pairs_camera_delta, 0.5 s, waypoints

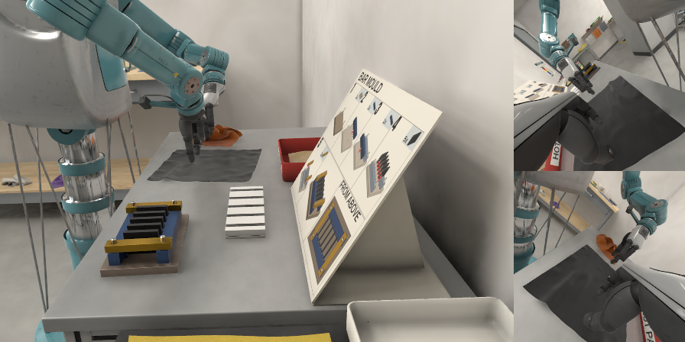R -152 -44 1084, 3 94 34, 12 -34 93, 22, tips 15 21 125, 15 73 126, 6 43 74. L -135 -110 1256, 3 97 26, 1 -26 97, 27, tips 15 -17 124, 15 -75 125, 6 -43 74. Base. Camera 383, -3 -94 -34

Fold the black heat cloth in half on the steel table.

R: position x=+105 y=+16 z=-4 rotation rx=+0.0 ry=+0.1 rz=-0.1 grip=+1 thumb thumb_x=+0 thumb_y=+0 thumb_z=+0 index index_x=+0 index_y=+0 index_z=+0 middle middle_x=-1 middle_y=+0 middle_z=+0 | L: position x=+110 y=+20 z=-7 rotation rx=+4.7 ry=+3.5 rz=+1.3 grip=-4 thumb thumb_x=+0 thumb_y=-4 thumb_z=+0 index index_x=+0 index_y=+1 index_z=+0 middle middle_x=+0 middle_y=+0 middle_z=+1 | base forward=+0 left=+0 turn_left=+0.0
